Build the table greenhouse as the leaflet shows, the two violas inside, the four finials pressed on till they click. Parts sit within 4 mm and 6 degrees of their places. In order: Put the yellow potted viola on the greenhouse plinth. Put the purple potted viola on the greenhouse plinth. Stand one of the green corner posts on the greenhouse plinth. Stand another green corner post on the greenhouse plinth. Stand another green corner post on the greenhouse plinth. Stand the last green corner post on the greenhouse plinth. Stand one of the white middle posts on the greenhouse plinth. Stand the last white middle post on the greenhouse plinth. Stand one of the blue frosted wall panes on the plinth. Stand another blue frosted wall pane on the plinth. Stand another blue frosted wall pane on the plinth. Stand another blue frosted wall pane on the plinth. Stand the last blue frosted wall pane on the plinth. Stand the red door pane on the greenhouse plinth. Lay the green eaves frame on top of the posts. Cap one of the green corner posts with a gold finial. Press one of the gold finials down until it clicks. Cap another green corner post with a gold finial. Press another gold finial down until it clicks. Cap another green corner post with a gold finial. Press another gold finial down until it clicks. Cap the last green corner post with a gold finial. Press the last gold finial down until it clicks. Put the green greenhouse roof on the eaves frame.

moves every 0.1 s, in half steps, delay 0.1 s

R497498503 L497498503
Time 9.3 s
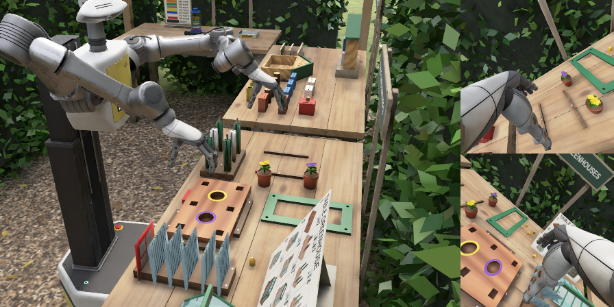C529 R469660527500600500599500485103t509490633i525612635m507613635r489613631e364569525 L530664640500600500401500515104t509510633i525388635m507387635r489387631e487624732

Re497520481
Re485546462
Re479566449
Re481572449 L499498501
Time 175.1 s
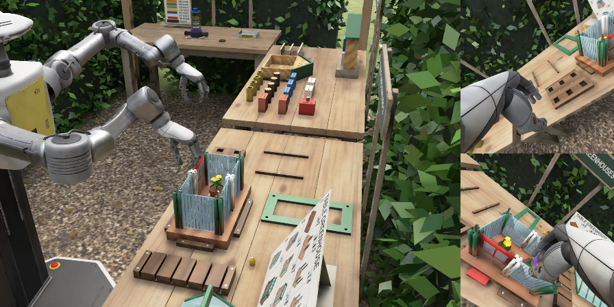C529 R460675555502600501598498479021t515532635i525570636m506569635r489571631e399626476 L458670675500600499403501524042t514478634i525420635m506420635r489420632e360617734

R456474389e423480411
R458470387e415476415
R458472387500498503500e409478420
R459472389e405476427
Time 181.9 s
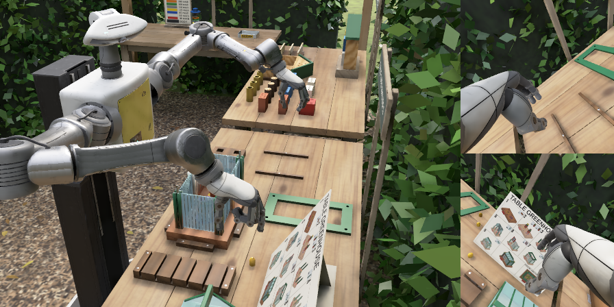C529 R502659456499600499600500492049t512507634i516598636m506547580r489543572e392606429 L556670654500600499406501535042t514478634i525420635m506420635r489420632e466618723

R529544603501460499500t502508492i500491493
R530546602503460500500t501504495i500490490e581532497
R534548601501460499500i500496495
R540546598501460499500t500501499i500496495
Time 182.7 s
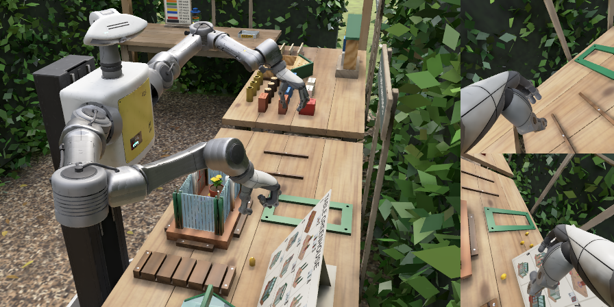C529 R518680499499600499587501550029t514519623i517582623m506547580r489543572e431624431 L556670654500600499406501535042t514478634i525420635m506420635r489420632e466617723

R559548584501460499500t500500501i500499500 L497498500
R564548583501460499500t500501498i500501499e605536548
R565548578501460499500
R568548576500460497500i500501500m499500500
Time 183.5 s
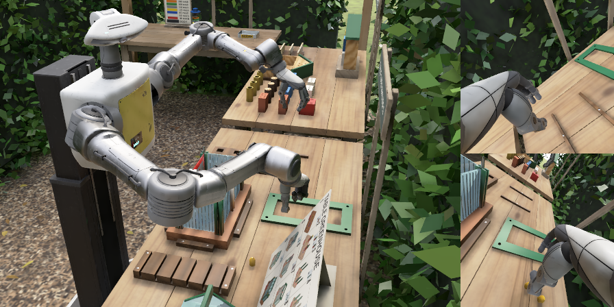C529 R546701532499600500546501589028t515520622i517582623m506547580r489543571e470640458 L556670654500600499406501535042t514478634i525420635m506420635r489420632e466617723

R561542556500470497500
R543532539500478497500
R526522523499486499500
R510510508
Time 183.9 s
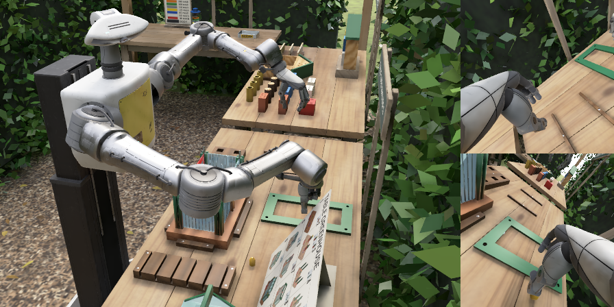C529 R557709542499600500529500596028t515520622i517582623m506547580r489543571e479645470 L557670654500600499406501535042t514478634i525420635m506420635r489420632e466617723

hold
hold
R496508498501500499500
R496522501
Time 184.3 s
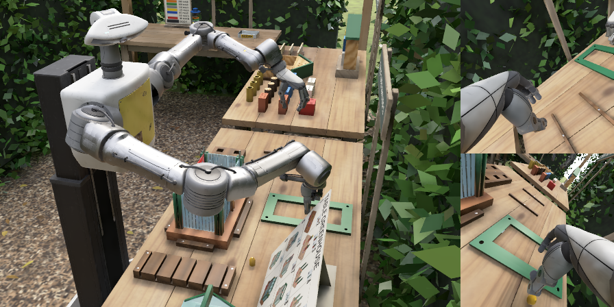C529 R558710543500600500527501596028t515520622i517582623m506547580r489543571e480647473 L556670654500600499406501535042t514478634i525420635m506420635r489420632e466617723

R496546504501498499500e501526513
R497564503e503534519
R496570501e503540521
R496564501t500501500i500498500e499542520
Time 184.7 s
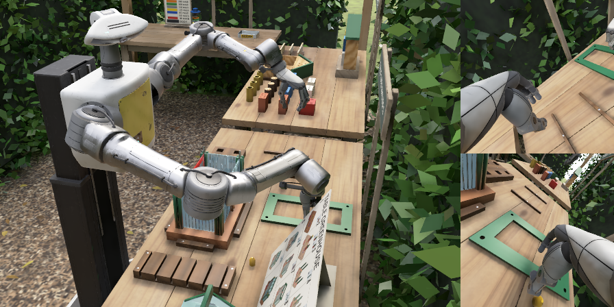C529 R558719544500600500526500597028t515520622i517582623m506547580r489543571e480651475 L556670654500600499406501535042t514478634i525420635m506420635r489420632e466617723

R497546500t501504500i501495500e503528519
R496530498
R497510497t501504500i501495500
Rt500504500i500496500
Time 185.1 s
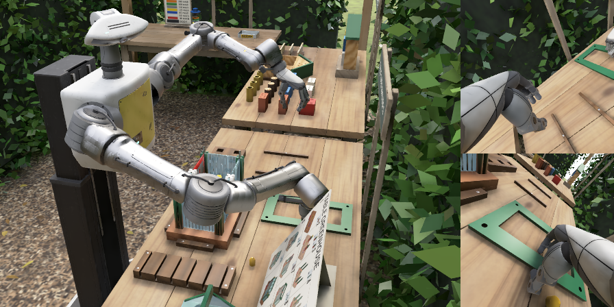C529 R558729544500600501526499597023t515523622i517578623m506547580r489543571e480657477 L556670654500600499406501535042t514478634i525420635m506420635r489420632e466617723

R497504497i500496501
Rt500504501i500496501
Rt500499501i500496501
Ri501496500
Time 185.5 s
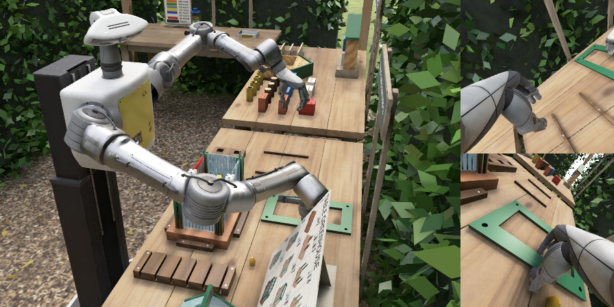C529 R558729544501600501526499597019t516526622i517575623m506547580r489543571e480657477 L556670654500600499406501535042t514478634i525420635m506420635r489420632e466617723

Rt500498500i501495500
Ri500498500
Rt501513497i501489496m500500499r500500499
Rt503525492i504478490m501500496r500500497
Rt504534487i506471484
Rt503532488m500500497r500500497
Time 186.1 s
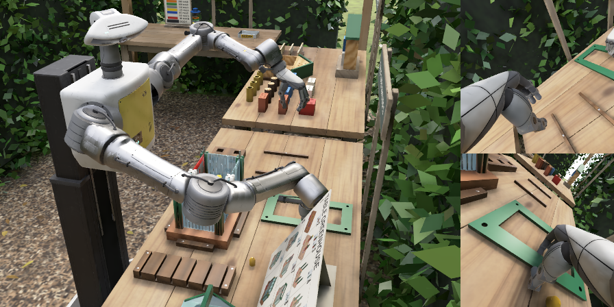C529 R558729544501600501526499597016t516527621i518572622m507547578r489543570e480657477 L556670654500600499406501535042t514478634i525420635m506420635r489420632e466618723

Rt503532488i505470484m500500497r500500497
Rt503532488m500500497r500500497
Rt503532488i505470484m500500497r500501497
R496490498t503531488m500500497r500501497
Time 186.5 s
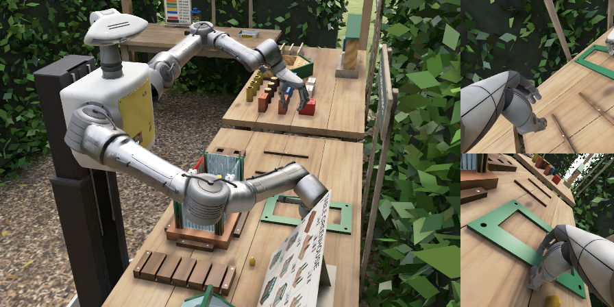C529 R558729544500600500526500597015t516528621i519572622m507547574r489543566e480657477 L556670654500600499406501535042t514478634i525420635m506420635r489420632e466617723

R496474498t503531488m500500497r500501497
R497444500t503531487m500500497r500501497
R494420500501496499500t503531487m500500497
R486398502500490500500t503532487m500501498r500501499
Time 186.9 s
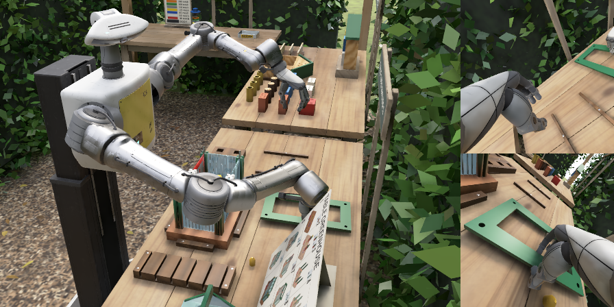C529 R558722544501600500526500597015t516528622i520572623m507547570r489545561e480652475 L557670654500600499406501535042t514478634i525420635m506420635r489420632e465617723

R477388502500484500500t503532487m500501498r500502499e501442483
R466386501501478501500t504532487e501440483
R456390499501472501500t504532487e499442484
R446398497501464501500t504532487
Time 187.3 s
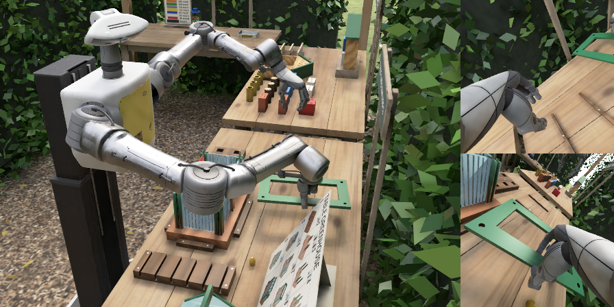C529 R553701544501600500514500599015t516528622i520572623m507548568r489547560e479640470 L556670654500600499406501535042t514478634i525420635m506420635r489420632e465617723

R442406496501460501500t504532487
R439420493501460501500t504531487
R440428490501460501500t504531487
R437438487500460503500t504531487
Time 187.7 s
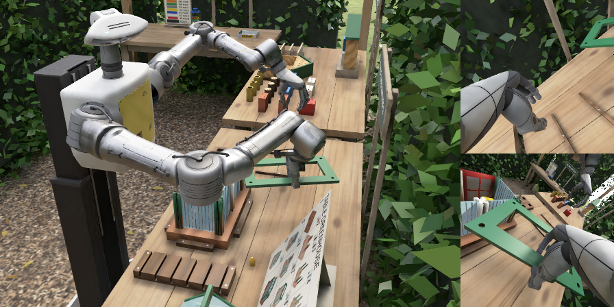C529 R542684543501600500487500599015t516529622i520572623m507548567r489547560e477633466 L556670654500600499406501535042t514478634i525420635m506420635r489420632e466617723

R437444487500460503500t504531487e496474493
R437450487500458503500t504532487e497476494
R437456487501458501500t504532487e499480496
R438462488500460503500t504531487
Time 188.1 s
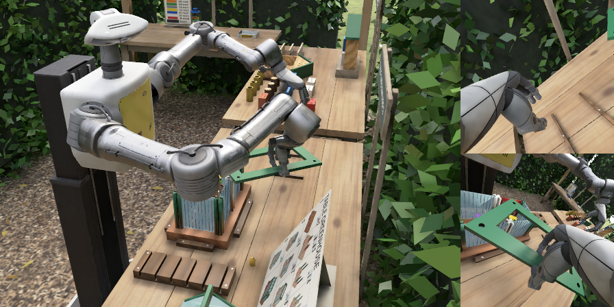C529 R530673540501600500460500591015t516529622i520572623m507548567r489547560e475628463 L556669654500600499406501535042t514478634i525420635m506420635r489420632e466617723

R438466491500460503500t504531487
R439466495500460503500t505531487
R439474501501460501500t505532487
R443480508500458503500t505532487
